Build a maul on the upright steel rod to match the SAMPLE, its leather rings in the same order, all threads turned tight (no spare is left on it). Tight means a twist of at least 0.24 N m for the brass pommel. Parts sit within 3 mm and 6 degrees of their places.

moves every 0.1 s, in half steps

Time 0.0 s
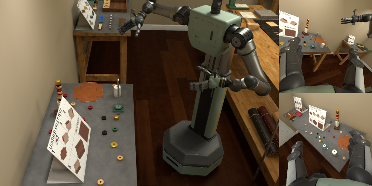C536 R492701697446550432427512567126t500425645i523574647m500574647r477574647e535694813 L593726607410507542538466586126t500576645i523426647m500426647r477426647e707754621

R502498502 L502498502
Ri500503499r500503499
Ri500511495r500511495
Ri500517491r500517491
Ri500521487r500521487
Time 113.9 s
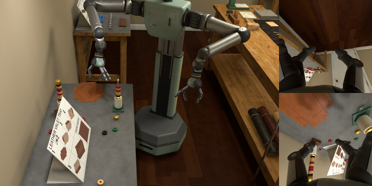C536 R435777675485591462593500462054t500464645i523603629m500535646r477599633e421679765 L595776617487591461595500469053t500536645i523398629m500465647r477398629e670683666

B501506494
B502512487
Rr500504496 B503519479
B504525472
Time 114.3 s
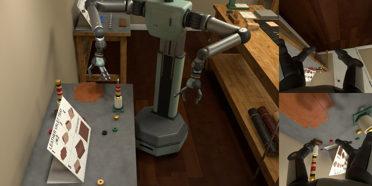C536 R435778678484591463591499459054t500464645i523603629m500535646r477598633e425679768 L593776613486591462594500466053t500536645i523398629m500465647r477398629e670683659

B506531466
Rr500504496 B507536460
B508542452
B509547447
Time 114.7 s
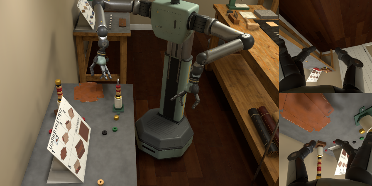C536 R437777684479591465585500448054t500464645i523603629m500535646r477598633e437679775 L586776601482591464589500455053t500536645i523398629m500465647r477398629e668683637

R502498502 B510552442
R504498500r500504496 B511554438
Rr500506494 B513558433
B513562430
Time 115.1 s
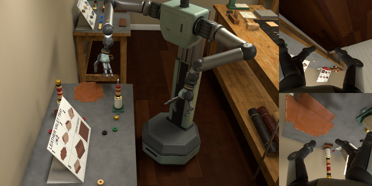C536 R441777694473591470574500433054t500464645i523603629m500535646r477598633e458679783 L572776584475591468579500439053t500536645i523398629m500465647r477398629e659683605

B514565426
Rr500504496 B515567424
B515568423
B515569422
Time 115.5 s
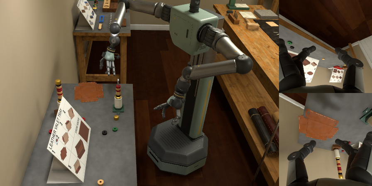C536 R449777704467591477557500418054t500464645i523603629m500535646r477599632e486679787 L551776568468591475563500422053t500536645i523398629m500465647r477398629e640683568

B516570420
B515568422
Rr500504496 B515568422
B515566425
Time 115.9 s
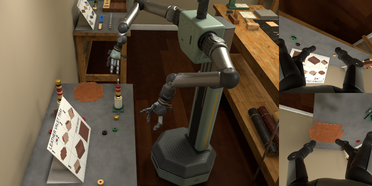C536 R459777713462591486535500406054t500464645i523603629m500535646r477598633e515679785 L525776556463591483542500409053t500536645i523398629m500465647r477398629e612683535

B514565427
B513562430
Rr500504496 B512559433
B512556436
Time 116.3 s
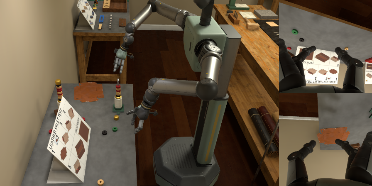C536 R469777718460591494514500401054t500464645i523603629m500535646r477598633e540679777 L500777551460591491522500402053t500536645i523398629m500465647r477398629e580683511

B511552441
B509547447
Rr500504496 B508543451
B507538457
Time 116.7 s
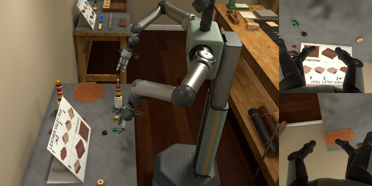C536 R478777721459591501497500400054t500464645i523603629m500535646r477598633e558679767 L480777551460591498505500400053t500536645i523398629m500465647r477398629e553683499

Rr500506494 B506531465
B505526471
B503520478
Rr500504496 B502514484
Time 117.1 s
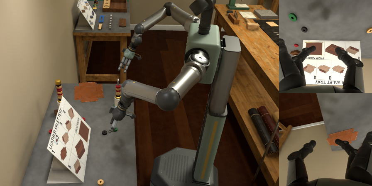C536 R483777722460591505488500401054t500464645i523603629m500535646r477599632e566679760 L470777552460591502496500400053t500536645i523398629m500465647r477398629e537683493

B501507492
hold
hold
hold
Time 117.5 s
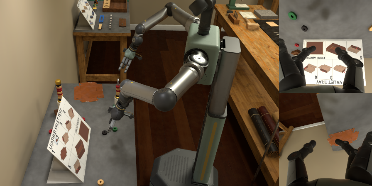C536 R484777722460591505487500401054t500464645i523603629m500535646r477599633e568679759 L468776553459591502494500400053t500536645i523398629m500465647r477398629e535683493

Rr500504496
hold
hold
hold
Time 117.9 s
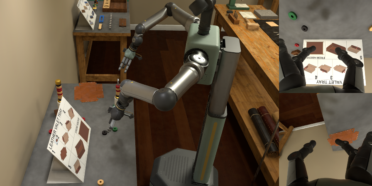C536 R484777722460591505487500401054t500464645i523603629m500535646r477598633e568679759 L468776553459591502494500400053t500536645i523398629m500465647r477398629e535683493

Rr500504496
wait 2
L489506518500496500500
Rr500504496 L475514539500492500500
L460522562500488500500
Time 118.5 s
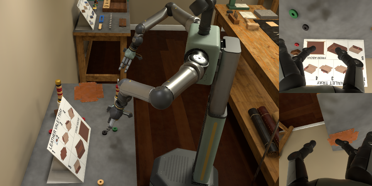C536 R484777722460591505487500401054t500464645i523603629m500535646r477598633e568679759 L466778557460591501497500400053t500536645i523398629m500465647r477398629e529683497

Rr500506494 L449528576500486502500
L447530580498486502500
L449530580500484502500e416508599
Rr500504496 L449530580500484502500e424514603
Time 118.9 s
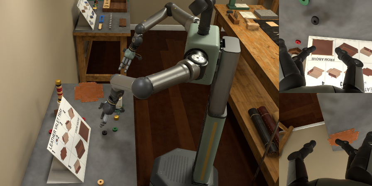C536 R484778723460591505487500401054t500464645i523603629m500535646r477599632e568679759 L454785574459591496509500400053t500536645i523398629m500465647r477398629e509684516

L449528576500486502500e438518600
L447528576500486502500
L443528576500484502500
L443530574500484500500
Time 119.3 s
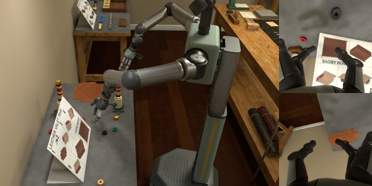C536 R484778723460591505487500401054t500464645i523603629m500535646r477598633e568679759 L442792591460591491520500402053t500536645i523398629m500465647r477398629e498689539

Rr500504496 L441530574500486502500
L439530572500486502500
L439528566500486502500
L444528558500488502500
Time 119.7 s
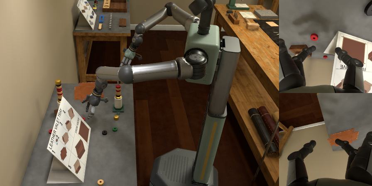C536 R484778723460591505487500401054t500464645i523603629m500535646r477598633e568679759 L428799607461591486531499405053t500536645i523398629m500465647r477398629e494697564

Rr500504496 L450530550500490502500e513538622
L461534540500492502500e522542613
L479532521e523542575
L496530502
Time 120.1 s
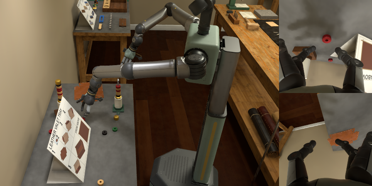C536 R484778723460591505487500401054t500464645i523603629m500535646r477598633e568679759 L419807616462591484537499407053t500536645i523398629m500465647r477398629e498706586

Rr500504496 L500514494502500502500
hold
Rr500506494
hold
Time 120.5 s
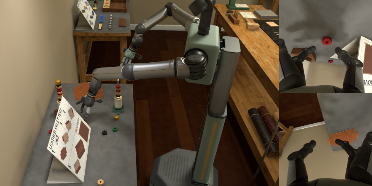C536 R484777722460591505487500401054t500464645i523603629m500535646r477598633e568679759 L419809616461591485537500407053t500536645i523398629m500465647r477398629e498708586

hold
Rr500504496
L504498494
hold
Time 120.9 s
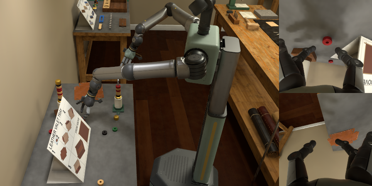C536 R484778723460591505487500401054t500464645i523603629m500535646r477599633e568679759 L419809616461591485537500407053t500536645i523398629m500465647r477398629e498707586

hold
hold
Rr500504496 L502506494t500499500m500501500
L500518492t500495500m500505500
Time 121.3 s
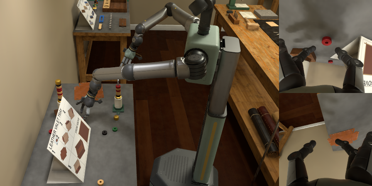C536 R484778723460591505487500401054t500464645i523603629m500535646r477598633e568679759 L418811615461591485537500407053t500536645i523398629m500465647r477398629e498708586

L500530492
L500536492t500495500m500505500
Rr500504496 L502528492t500495500m500505500
L504516496t500495500m500505500
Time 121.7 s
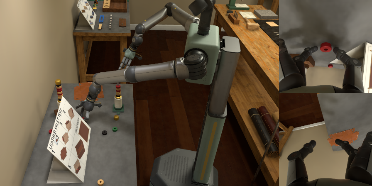C536 R484778723460591505487500401054t500464645i523603629m500535646r477598633e568679759 L417817614461591485537500407041t500530645i523398629m500472646r477398629e502715592

Lt500495500m500505500
L506502494500498500500t500495500m500504500
Rr500504496 L506502494500496500500t500495500m500505500
L508502496500496500500t500495500
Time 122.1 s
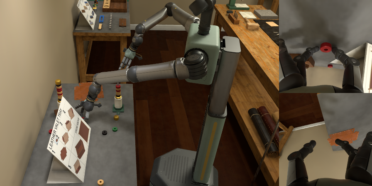C536 R484777723460591505487500401054t500464645i523603629m500535646r477598633e568679759 L417818614461591484539500408033t500526645i523398629m500476646r477398629e505717596

L508502496t500495500m500504500e521518529
L508502494500498500500t500495500m500504500e515514521
Rr500504496 L510490494t500498500m500500501
L508472498500502500500t500494498i500502501m500509497r500502502
